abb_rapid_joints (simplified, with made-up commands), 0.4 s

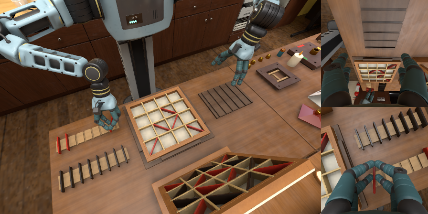R joints 95 75 -115 134 -129 73 -1, 422 -287 80, 39 -16 -91, -36 -93 1, 0, tips 19 -6 130, 19 7 131, -19 9 131, -19 -10 131. L joints 105 67 -105 109 -72 76 39, 448 231 172, 0 -30 -95, 100 0 0, 112, tips 19 66 131, 19 -66 131, -19 -66 131, -19 66 131. Torso joints 680. Base. Camera 767 -214 622, -51 22 -83, 42 91 -1
T_ROB_R: MoveAbsJ [95.4,74.7,-115.2,134.3,-129.3,73.4,-0.7], v10, fine, tool0;
T_ROB_R: g_MoveTo 0.0;
T_ROB_R: Set_thumb [18.6,-6.4,130.3];
T_ROB_R: Set_index [18.6,7.0,130.6];
T_ROB_R: Set_middle [-18.6,8.6,131.1];
T_ROB_R: Set_ring [-18.6,-10.0,130.7];
T_ROB_L: MoveAbsJ [105.0,66.9,-104.9,109.3,-71.6,75.7,39.3], v10, fine, tool0;
T_ROB_L: g_MoveTo 111.7;
T_ROB_L: Set_thumb [18.7,66.1,131.1];
T_ROB_L: Set_index [18.6,-66.1,130.9];
T_ROB_L: Set_middle [-18.6,-66.2,131.0];
T_ROB_L: Set_ring [-18.6,66.3,131.0];
Set_torso [680.4];
Set_base [0.0,0.0,0.0];

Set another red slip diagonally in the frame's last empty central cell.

T_ROB_R: MoveAbsJ [92.4,43.4,-110.2,124.7,-122.5,87.1,31.9], v400, fine, tool0;
T_ROB_R: Set_thumb [18.6,-4.3,129.8];
T_ROB_R: Set_index [18.6,3.7,128.9];
T_ROB_R: Set_middle [-18.6,4.2,129.3];
T_ROB_R: Set_ring [-18.6,-5.7,129.0];
T_ROB_L: MoveAbsJ [105.2,67.0,-104.8,109.4,-71.5,75.9,39.3], v10, fine, tool0;
T_ROB_L: Set_thumb [18.7,66.0,131.2];
T_ROB_L: Set_index [18.6,-66.0,130.9];
T_ROB_L: Set_middle [-18.6,-66.1,130.8];
T_ROB_L: Set_ring [-18.6,65.9,130.8];
Set_torso [679.3];
